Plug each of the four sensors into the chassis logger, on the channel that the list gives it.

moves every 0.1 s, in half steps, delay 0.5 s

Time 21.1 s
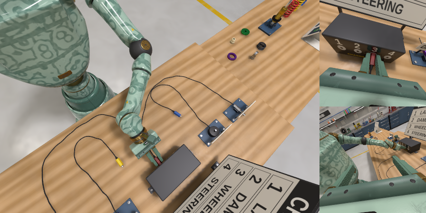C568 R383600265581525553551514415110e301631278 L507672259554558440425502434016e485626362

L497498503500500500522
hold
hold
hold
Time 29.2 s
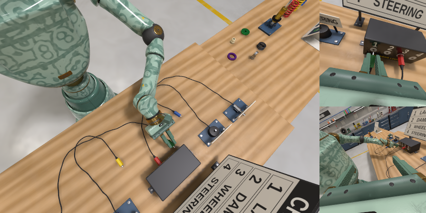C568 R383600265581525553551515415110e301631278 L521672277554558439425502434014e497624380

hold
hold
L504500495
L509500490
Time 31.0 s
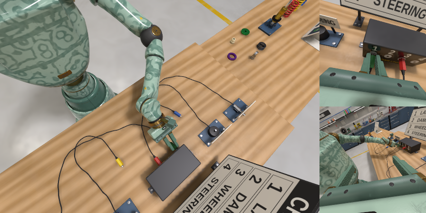C568 R382600266581525553551514415110e301631278 L523673274553560441425502434014e496623376

hold
hold
L498496499498500499500
L490496512501500502500
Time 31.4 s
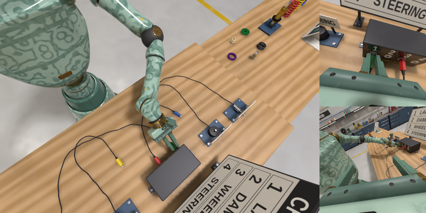C568 R383600265581525553551515415110e301631278 L523673274554560440425502434014e496623376

L476500526510500509500
L466504540518500516500
L466514540524500519500
L471522536524500519500
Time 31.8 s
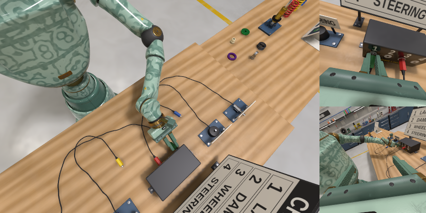C568 R383600265581525553551515415110e301631278 L523673274554559440425502434014e496623376

L481526524520500516500
L488528513517500515500
L494524507513500512500
L496518505509500507524
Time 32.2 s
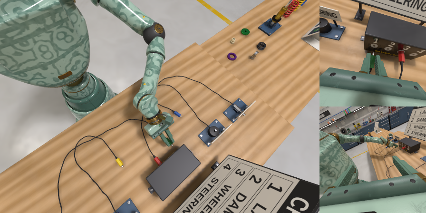C568 R383600265581525553551515415110e301631278 L518674280549568446425502434014e498622379

L499510504505500504500
hold
hold
hold
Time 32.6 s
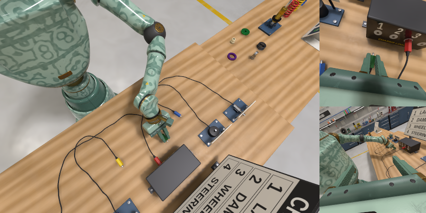C568 R383600265581525553551515415110e301631278 L514679284540580456425501434014e498621379

hold
L498500501488500490496
L497500503478500481500
L495500505474500476500
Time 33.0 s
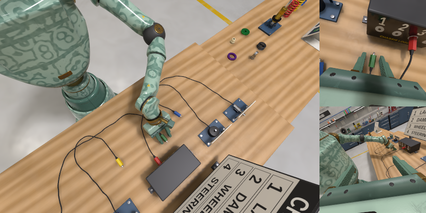C568 R383600265581525553551515415110e301631278 L514681285538583459425502434038e498621378

L495498505473500478500
L495500503476500481500
L498502501480500484500
L498502501488500490500
hold
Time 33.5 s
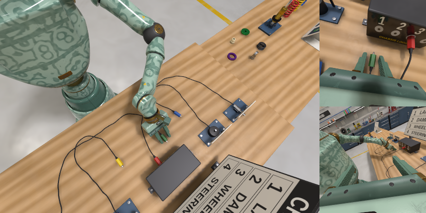C568 R383600265581525553551515415110e301631278 L514681285545575451425502434034e498623380

hold
L500498500500500500466
hold
hold
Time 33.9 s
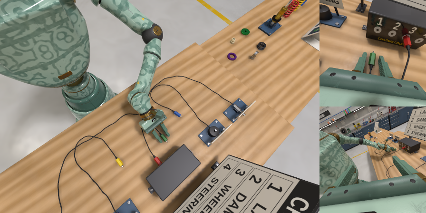C568 R383600265581525553551515415110e301631278 L513682285554559440425502434034e496629386

hold
hold
hold
L502482499
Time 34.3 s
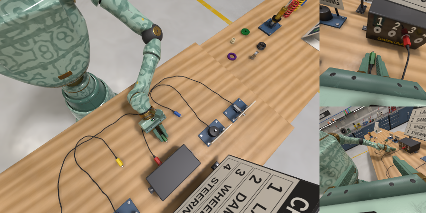C568 R383600265581525553551515415110e301631278 L513681285554558440425502434017e495629386

L507466496
L517456484
L527456472
L527470470
L524486475
L514496487
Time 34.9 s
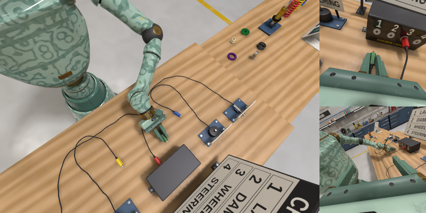C568 R383600265581525553551515415110e301631278 L513679285554558440425502434016e496629386

hold
hold
L504500495
L507500490
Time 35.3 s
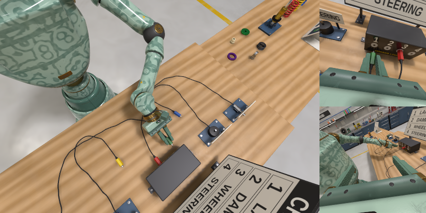C568 R383600265581525553551515415110e301631278 L518672279554559440425502434016e497625383

L508498488
L509498490
L508498492
L509498490
L510498486
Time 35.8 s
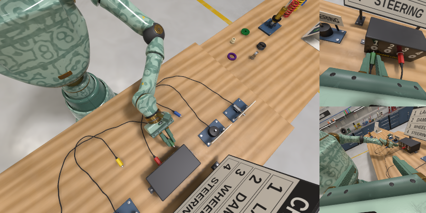C568 R383600265581525553551515415110e301631278 L520672278554559440425502434016e497624381

L513496485
L515498485
L515498485
L511496489
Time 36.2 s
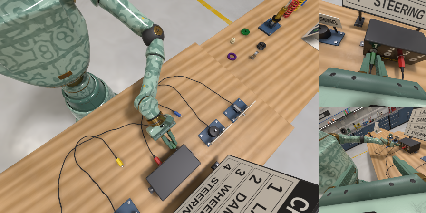C568 R383600265581525553551515415110e301631278 L522672276554559440425502434016e497624378

hold
L505496497
L499496504
L496496505
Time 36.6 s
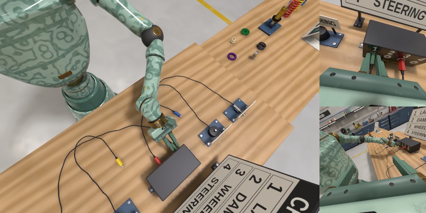C568 R383600265581525553551515415110e301631278 L523672274554560440425502434016e496623376

hold
hold
hold
L497496503498502499522
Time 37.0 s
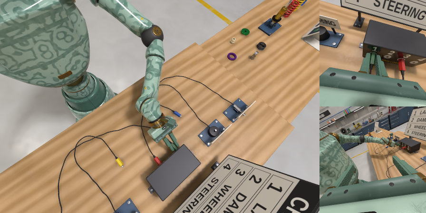C568 R383600265581525553551515415110e301631278 L523672274554560440425502434016e496623377

hold
L496496505500500500500
hold
L499498504
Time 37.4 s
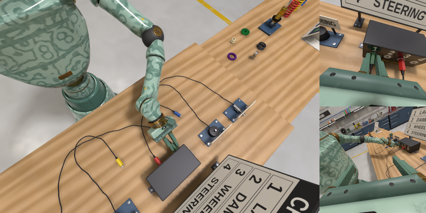C568 R383600265581525553551515415110e301631278 L523672274554559440425502434016e496623377

L496482520
L492464542
L496460572
L502468596
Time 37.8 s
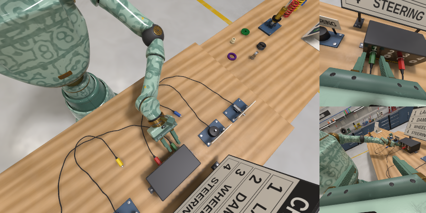C568 R383600265581525553551515415110e301631278 L523672275554559439424502434038e497623378

L509480608500498500500
L512492611
L514502612501498498500e515468600
L515512608
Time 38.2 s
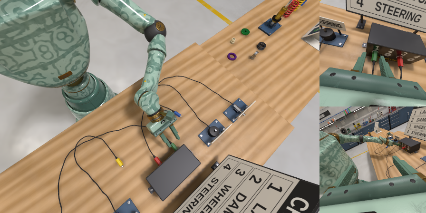C568 R383600265581525553551515415110e301631278 L522667280554558439425501434038e499622382

L513522585500498500500
L509526557
L504516528
hold
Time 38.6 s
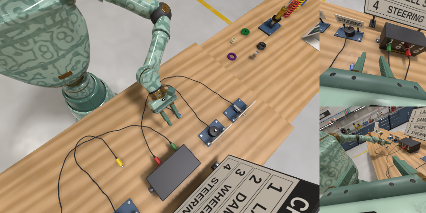C568 R383600265581525553551515415110e301631278 L523663303554558440425501434038e504618403

L499500502
hold
L501504498500498500496
L508522488500488500500
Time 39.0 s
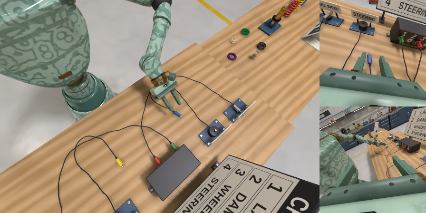C568 R383600265581525553551515415110e301631278 L525668319555558440426502433038e505613418

L517544478500478500500
L519552478500476500500
L516546486500478500500
L512536493500482500500
L507526496500488500500
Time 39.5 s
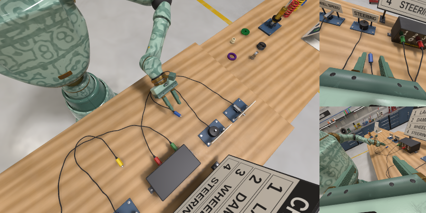C568 R383600265581525553551515415110e301631278 L525668319556558441426502433034e504613419

L504512499500494500500
hold
hold
L498500501500500500466
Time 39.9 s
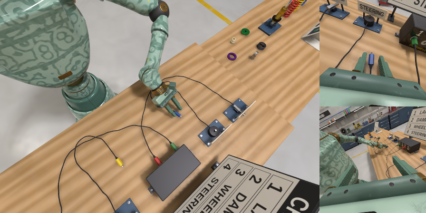C568 R383600265581525553551515415110e301631278 L529678315564558450438502422034e502622410

L500500500
hold
hold
hold
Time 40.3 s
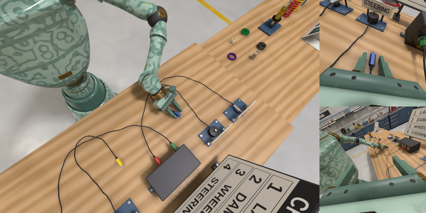C568 R383600265581525553551515415110e301631278 L530681315567558454442502418034e501625407

hold
hold
hold
L501500498
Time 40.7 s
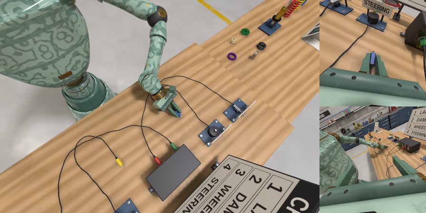C568 R383600265581525553551515415110e301631278 L530681315567558454442502418016e501625407

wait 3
L495478495
L489456487
L472442465500504500500
L456440442500508500500
L444448426500510500500
L438462418500510500500
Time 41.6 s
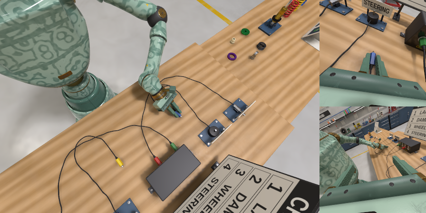C568 R383600265581525553551515415110e301631278 L530681314567558454442502418016e501625407

L437474414500510500500
L436482411500512500500
L436490411498512499500
L438496412498510499500e467502418
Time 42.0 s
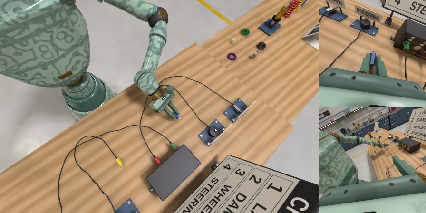C568 R383600265581525553551515415110e301631278 L525671307566558452440502420016e501624402

L440502410500510500500
L443508409500510500500
L449518415500510500500
L460524427500510500500
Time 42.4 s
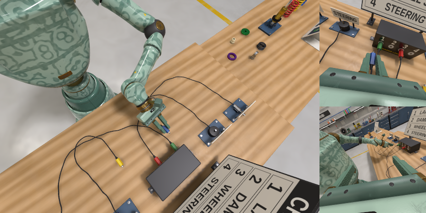C568 R383600265581525553551515415110e301631278 L512665288562559447434502425016e497626386

L478528446499508502500
L493528465498506501500
L500518484
hold
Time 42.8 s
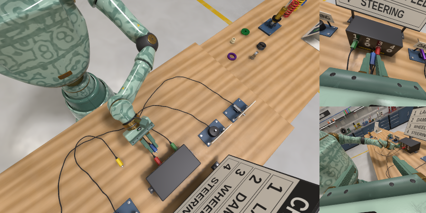C568 R383600265581525553551515415110e301631278 L500666269558558443429502430016e489627368

hold
hold
hold
hold
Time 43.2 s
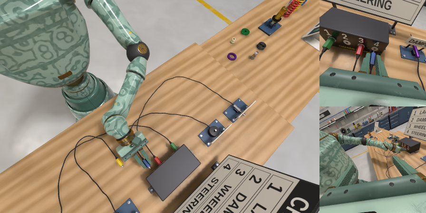C568 R383600265581525553551515415110e301631278 L495671256554558440425502434016e482626358

L502500499
L504502493501500498500
L507500491
L507500491
L509498490
L509498490
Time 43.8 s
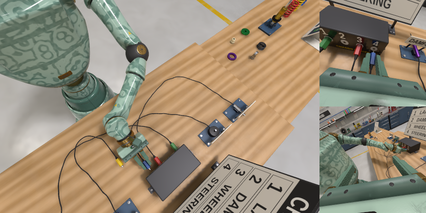C568 R383600265581525553551515415110e301631278 L495672255554558439425501434016e481626358

L512500487
L515500483
L516500482
L518500480
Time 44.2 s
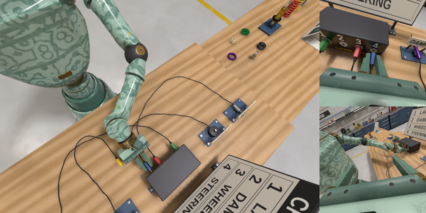C568 R383600265581525553551515415110e301631278 L496673254555558439425502434016e480626356

hold
hold
L505500495
L499500502
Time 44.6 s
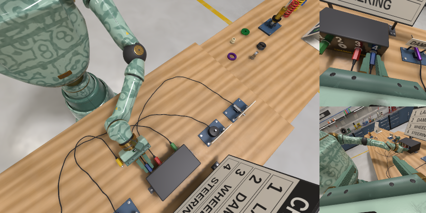C568 R383600265581525553551514415110e301631278 L497672252554558440425502434016e479625354

L497500503
hold
hold
hold
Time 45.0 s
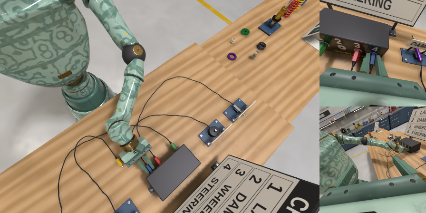C568 R383600265581525553551514415110e301631278 L498672252554559440425502434016e479624353

L497500503500500500522
hold
hold
L500498500
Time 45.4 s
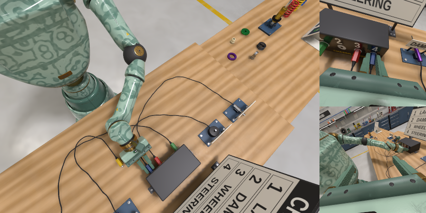C568 R383600265581525553551515415110e301631278 L498672252555558439425502434016e479625354

L498494501
L487478509
L472462517
L449456525496500499500
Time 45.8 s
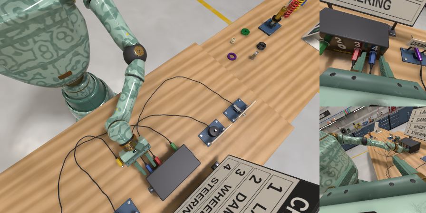C568 R383600265581525553551515415110e301631278 L497673252555558439425502434038e479625355

L428456527493500496500
L415464528491500493500
L409472526492498492500
L405484527492498492500
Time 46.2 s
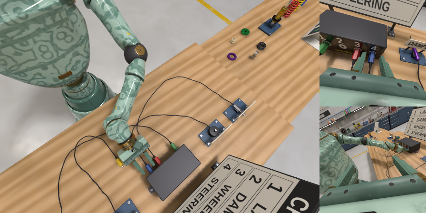C568 R383600265581525553551515415110e301631278 L495670253555558439425502434038e480625355

L408492524491500493500
L428504519493500496500
L451514511495500496500
L476512506
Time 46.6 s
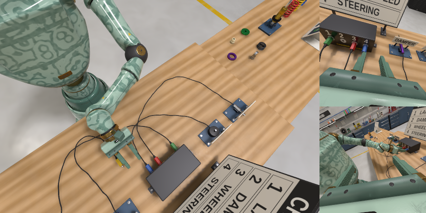C568 R383600265581525553551515415110e301631278 L480661258556553436424501435038e480629358

hold
L499500502
hold
hold
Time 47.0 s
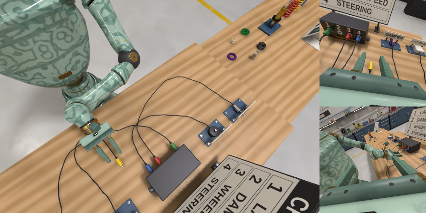C568 R383600265581525553551515415110e301631278 L463661262559547434425501434038e472636358

hold
L506522493503500503496
L510546486507500506500e499492489
L513558483510500507500
L513558483510500507500
L512554487509500507500
